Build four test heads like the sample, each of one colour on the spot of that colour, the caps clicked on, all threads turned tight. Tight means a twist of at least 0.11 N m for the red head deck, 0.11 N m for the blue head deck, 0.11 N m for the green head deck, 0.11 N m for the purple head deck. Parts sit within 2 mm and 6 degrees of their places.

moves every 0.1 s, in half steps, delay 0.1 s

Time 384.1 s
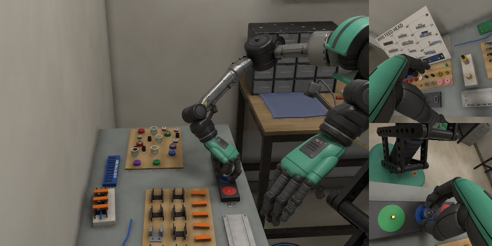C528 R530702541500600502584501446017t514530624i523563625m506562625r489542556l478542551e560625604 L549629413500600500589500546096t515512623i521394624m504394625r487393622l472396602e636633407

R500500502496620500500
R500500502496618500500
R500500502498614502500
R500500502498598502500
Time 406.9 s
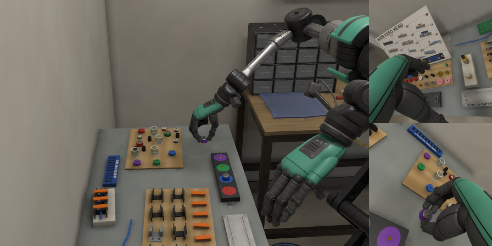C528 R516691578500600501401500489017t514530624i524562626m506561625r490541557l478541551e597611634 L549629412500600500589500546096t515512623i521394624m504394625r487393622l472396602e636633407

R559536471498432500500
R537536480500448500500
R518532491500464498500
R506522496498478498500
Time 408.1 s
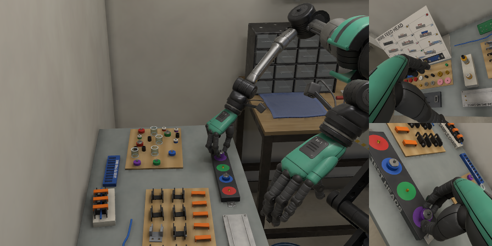C528 R528700572500600500418500443017t514530624i524562626m506561625r490543556l478542551e601608636 L549629412500600500589500546096t515512623i521394624m504394625r487393622l472396602e636633407

R500504500
R500506500
R500508500
hold
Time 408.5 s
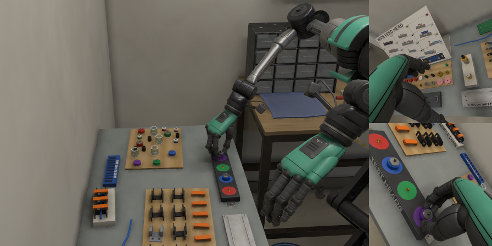C528 R528701572500600500418500443017t514530624i524562626m506561625r490543556l478542551e600608635 L549629412500600500589500546096t515512623i521394624m504394625r487393622l472396602e636633407

R502502500
hold
hold
R502500500502522500500
R502500502502546500500e510522503
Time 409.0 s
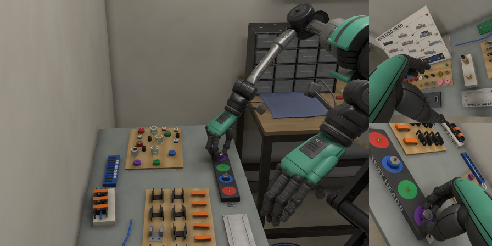C528 R528701572500600500418500443017t514530624i524562626m506561625r490543556l478542551e600608635 L549629412500600500589500546096t515512623i521394624m504394625r487393622l472396602e636633407

R502500502500570500500
R502500500498586500500
R502498500500600500500
R502500500500610500500
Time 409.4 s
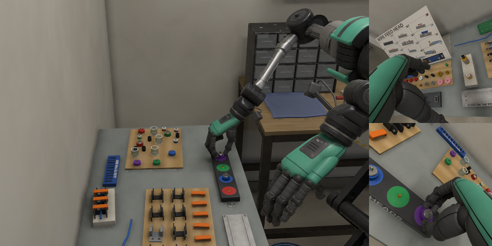C528 R528701572501600500401501490017t513530624i524562626m506562625r490543556l478542551e600612635 L549629412500600500589500546096t515512623i521394624m504394625r487393622l472396602e635634407

R502500500500614500500t505517495i498488496m500492497
R502500498500616500500
R500500498502616500500
R500500498502616500500e400496425
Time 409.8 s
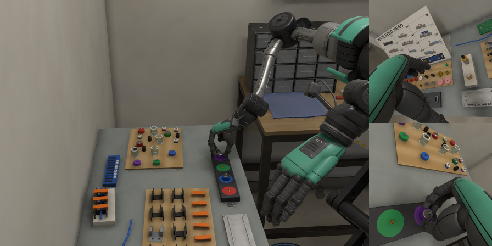C528 R528701572500600499422501562017t514530624i524562626m506562625r490543556l478542551e583614628 L549629412500600500589500546096t515512623i521394624m504394625r487393622l472396602e635634407

R500500498502616498500
R500500498500616498500
R500500498500616498500
R500500498500616498500e459500450
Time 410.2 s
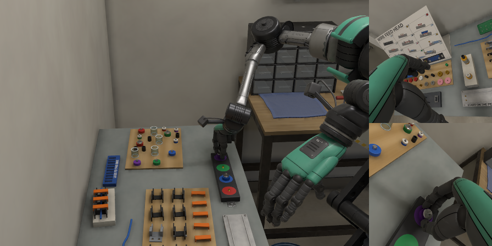C528 R528701572499600500489500599017t514530624i524562626m506561625r490543556l478542551e566614614 L550629412500600500589500546096t515512623i521394624m504394625r487393622l472396602e636633407

R500500498500616498500
R498500498500616498500
R498500500498616498500
R498500500498616500500
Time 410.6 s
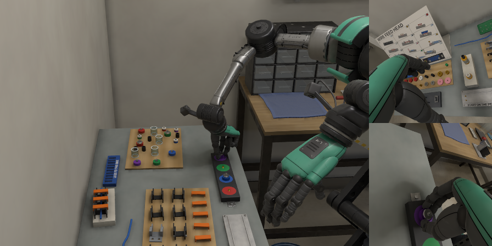C528 R528701572500600500563500577017t514530624i524562626m506561625r490543556l478542551e560614607 L549629412500600500589500546096t515512623i521394624m504394625r487393622l472396602e636633407

R498500500498616500500
R498500500500616500500
R498500500498616500500
R498500500498616500500
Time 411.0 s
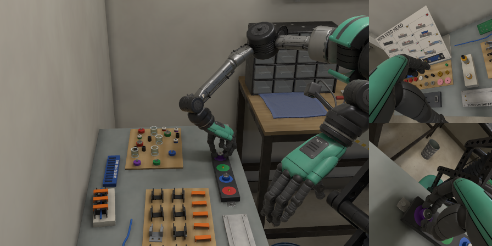C528 R528701572500600501600500510017t514530624i524562626m506561625r490543556l478542551e562616608 L549629412500600500589500546096t515512623i521394624m504394625r487393622l472396602e636633407

R500500502498616500500
R500500502498616500500
R500500502498616500500
R500500502498616500500
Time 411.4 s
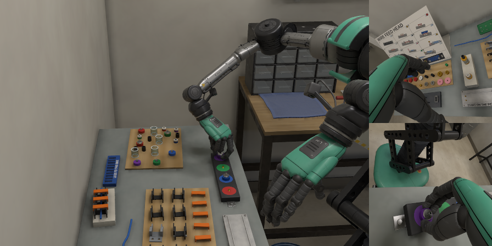C528 R528701572500600501577501436017t514530624i524562626m506561625r490543556l478542551e569616617 L549629412500600500589500546096t515512623i521394624m504394625r487393622l472396602e636633407

R500500502498616500500
R500500502498616500500
R502500502498616502500
R502500504498614502500e576474540
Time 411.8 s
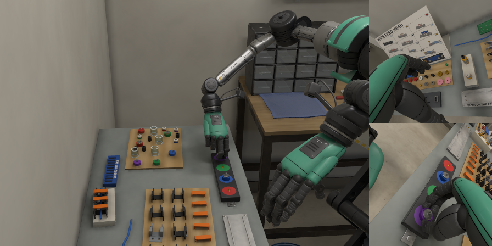C528 R528701572501600501509501400017t514530624i524562626m506561625r490543556l478542551e583612628 L549629412500600500589500546096t515512623i521394624m504394625r487393622l472396602e636633407

R502500504498600502500
R502500502498580500500
R502500500498554500500
hold
